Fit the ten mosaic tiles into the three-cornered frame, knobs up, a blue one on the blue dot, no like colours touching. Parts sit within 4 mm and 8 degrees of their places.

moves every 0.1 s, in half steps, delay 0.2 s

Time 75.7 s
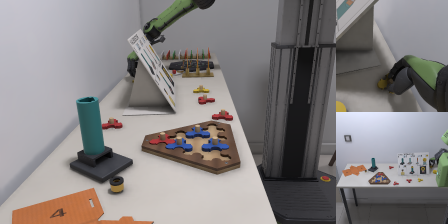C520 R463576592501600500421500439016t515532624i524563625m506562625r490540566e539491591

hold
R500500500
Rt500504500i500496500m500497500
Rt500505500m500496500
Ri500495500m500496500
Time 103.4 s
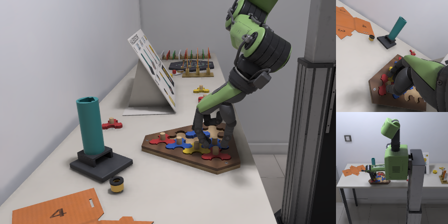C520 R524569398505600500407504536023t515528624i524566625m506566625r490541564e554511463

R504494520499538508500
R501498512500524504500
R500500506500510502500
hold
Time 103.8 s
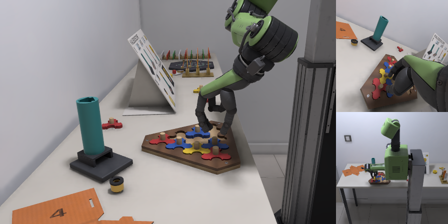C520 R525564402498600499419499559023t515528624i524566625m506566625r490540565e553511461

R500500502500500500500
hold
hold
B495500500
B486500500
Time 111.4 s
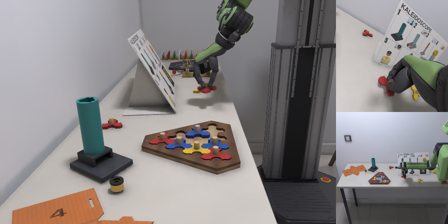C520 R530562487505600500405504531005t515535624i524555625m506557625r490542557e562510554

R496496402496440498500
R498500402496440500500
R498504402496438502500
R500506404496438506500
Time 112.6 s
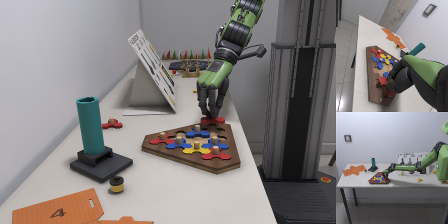C520 R529569435494600500432496427005t515535624i524555625m506557625r490542557e570508524

R500504502
hold
hold
hold
hold
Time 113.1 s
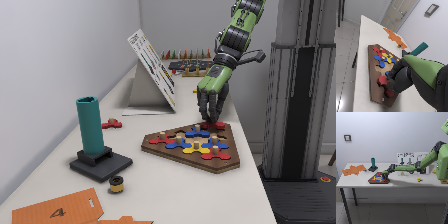C520 R529571435494600499433495426005t515535624i524555625m506557625r490542557e571508523

R502502500502498500500
R504506498506496500500
R504508498
R500508500
R500508502t500507498i499498499m500496498
R500504500
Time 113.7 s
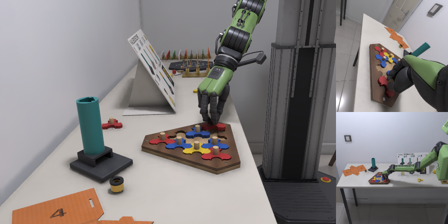C520 R529572435494600502434497425005t515535624i524555625m506557625r490542557e571507521

R498502500500502498500
R498502500500504498500
R496502500500504498500t500504499i500498500m500497499
R498502500500504498500r500500501
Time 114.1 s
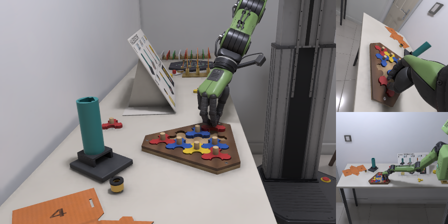C520 R529574435495600502434498425006t515535624i524555625m506557625r490542557e571507520

R498502500
R500504500m499497498r500500502
R500504500
R500506500
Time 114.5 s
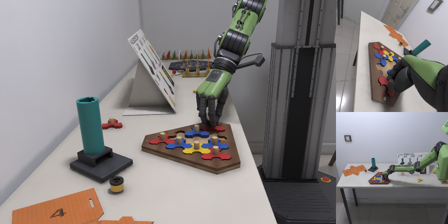C520 R528574436496600502432499427006t515535624i524555626m507557626r490542558e571506520

hold
R500502500
R500502500
hold
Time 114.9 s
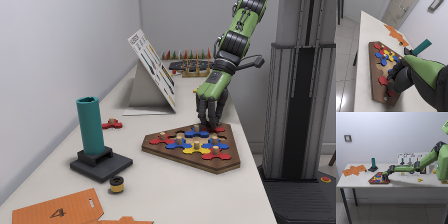C520 R528575435496600502432499427006t515535624i524555626m506556625r490542559e571506519

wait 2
Rt500503499i500499500m500499500
Rt500501500i500499500
Rt500499500i500501500m500501500
Rt500498500i500503500m500502500
Rt500497500i500504500m500503500
hold
Rt500499500
hold
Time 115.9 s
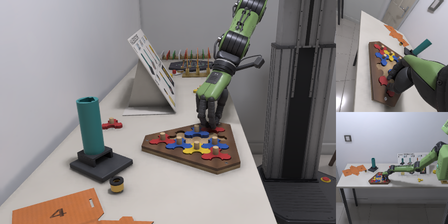C520 R528575435496600502432499427009t515533625i524556625m506559625r490542559e571506519

R500498500t500497500i500507500m500503500
R500488500500502500500t500495500i500512500m500505500r500499503
R498472500500504500500t500496500m500505500r500499505
R497456514498508500500i500504500m501503500r500499505
R499446536498514500500i500499500m501502500r500499504
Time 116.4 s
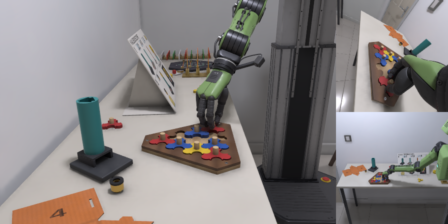C520 R528574436496600502431499427021t515529625i524565625m506563625r490542560e571506520

R500458576496522500500
R501474610492528499500
R503490632490530499500i500499500r500500501
R503492638492530499500
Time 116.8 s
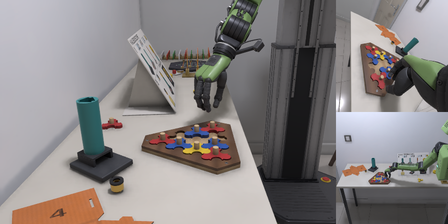C520 R528565446496600500423497437024t515527624i524566625m507566625r490540565e568509531

R503496642494532498500
R505498642496532498500
R505500642498530498500
R505502642500530498500
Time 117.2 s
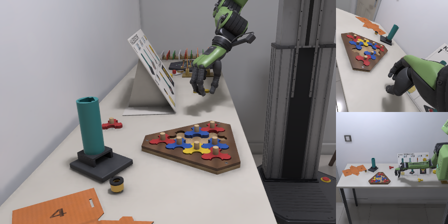C520 R529563475496600494411494455023t515527624i524566625m507566625r490540566e559508560

R505506642500532498500
R507508642502532498500
R507508640504532498500
R507508636504530498500
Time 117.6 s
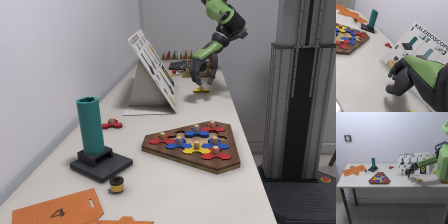C520 R530563504496600494403495476023t515527624i524566625m507566625r490540566e550494582

R506506622504528498500
R504506602504524500500
R503504568502516500500
R503504538502508500500
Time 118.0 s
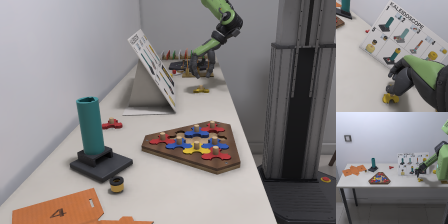C520 R531563530496600497400496496023t515527624i524566625m507566625r490540566e543477593

R503502516
hold
R502502502500500500500
hold
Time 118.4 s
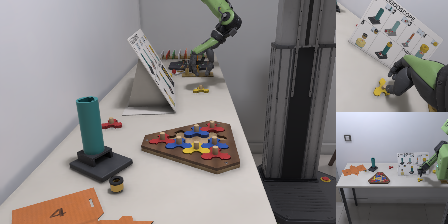C520 R532564538497600498400497501023t515527624i524566625m507566625r490540566e541472595

R500500500
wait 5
R500500500
hold
hold
R498510502500502500500t500502500i500499500
R496524502502506498500t500507498i499497499m500497499r500500498
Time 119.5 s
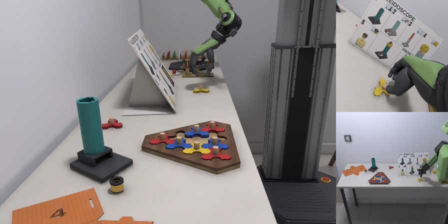C520 R532564538497600498400497501023t515527624i524566625m507566625r490540566e541472595

R496538502502508496500t500502500i500499500m500499500r500499500
R500546502502510496500t500505499i500498500m500498500r500500499
R500546500502508496500t501505499i500497500m500498500r500500497
R500538500502506496500t500500501i500498500m500498500r500500501
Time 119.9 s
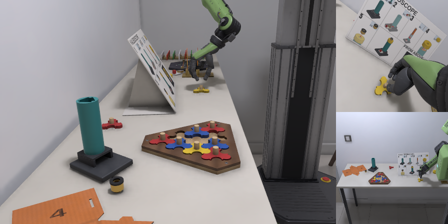C520 R531570538498600499400499505018t515531624i524564625m507564625r490540565e545478597

R500524500502504498500t500501500r500500501
R502512500500502498500t500496501i500501500m500501500r500500502
R500504500t500498500m500500501r500500501
R500502500
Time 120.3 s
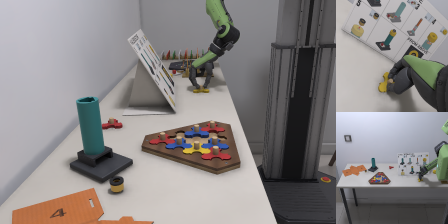C520 R531577539501600500400501510014t515533624i524562625m507563625r490540565e552486597

Rm500499500
Rt500503500i500497500m500495499
Rt500504500i500496500m500494499
Rt500504500i500496500m500495500
Rt500504500i500496500m500496500
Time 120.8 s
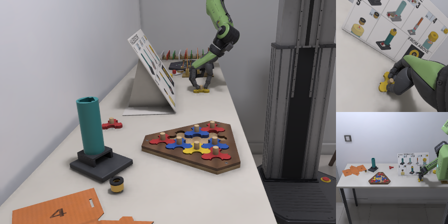C520 R531577539501600500400502510015t515532624i524562625m507562625r490540566e552487597

Rt500504500i500496500m500496500
Rt499500500i499500500m499500500
Rt500504498i499499499m500499499r500500499
Rt501508497i499497498m500498498r500500497
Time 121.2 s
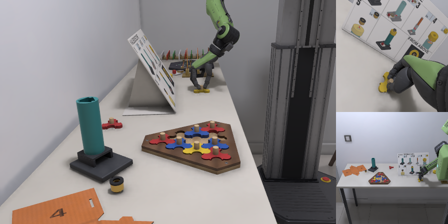C520 R531577539501600500400502510007t515535625i524558626m507556625r490540566e552487597

R500498500
R498494500500500502500i500496499m500497499r500500497
R498486500500498502500r500500497
R496474500498496504500r500500497
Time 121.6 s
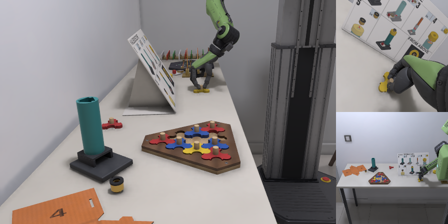C520 R531577539501600500400501510006t515536624i523558625m507556625r490540564e552487597

R496462502498494504500r500500497
R498452500498492506500
R502450500498490504500r500501497
R506462498498490502500
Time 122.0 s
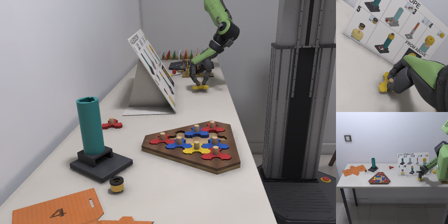C520 R530572539499600499400499507006t515536624i524558625m507556625r490540560e548481597

R508476499
R506488500500498500500r500501499
hold
hold
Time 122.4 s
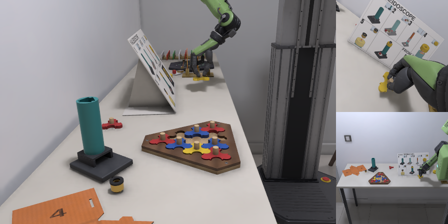C520 R531564538497600498400497501006t515536624i524558625m507556625r490541557e540471595

hold
R508494495502496500500
R515486489504490500500
R528474478508482501500
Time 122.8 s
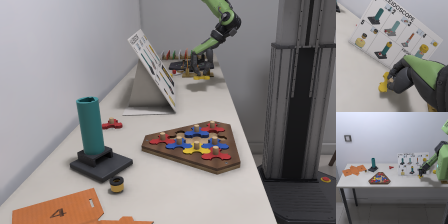C520 R531564539497600498400497501006t515536624i524558625m507556625r490542557e540471595

R538466471510478501500
R536468473508480501500
R525476484506486500500
R511488493
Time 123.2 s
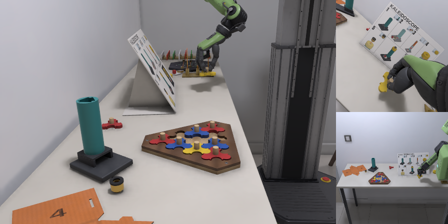C520 R538558534496600503401497488006t515536624i524558625m507556625r490542557e540471594

hold
R502500500500500500500
hold
hold
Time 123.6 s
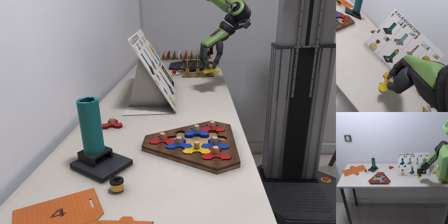C520 R540556533496600505401497483006t515536624i524558625m507556625r490542557e539471593

B501500500
B509500495
B523500487
B538499476
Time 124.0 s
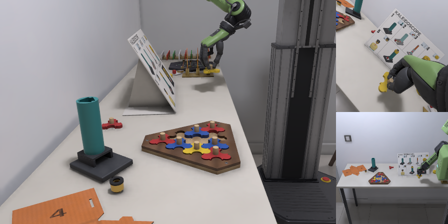C520 R540556532496600505401497483006t515536624i524558625m507556625r490542557e539471593

B550499469
B558498466
R498502498 B559498466
B553498468
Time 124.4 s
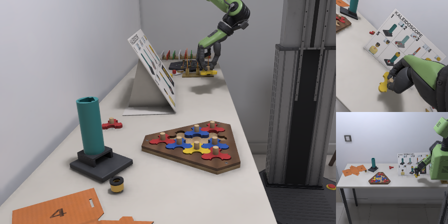C520 R536556524496600505401497490006t515536624i524558625m507556625r490542557e539471586

B543499475
B529499484
R502498504
B500500508
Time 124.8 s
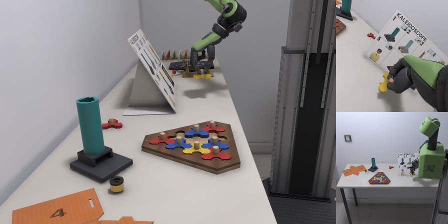C520 R529556513497600506400497499006t515536624i524558625m507556625r490542557e538471574

B496500526
R502498502 B495500544
B494499558
R499500490 B493499566
